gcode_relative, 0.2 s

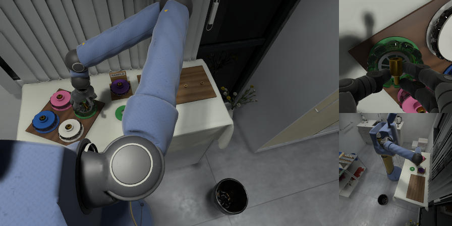R 598 39 987, 19 23 -96, -51 85 10, 15, tips 0 -19 176, 15 20 178, -15 17 178. Base. Camera -48 -267 1908, 50 -14 -86, -16 -99 7

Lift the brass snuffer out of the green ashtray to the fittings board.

G91 G1 X-1.1 Y-0.4 Z7.3 A0.0 B0.0 C0.0 S0.4
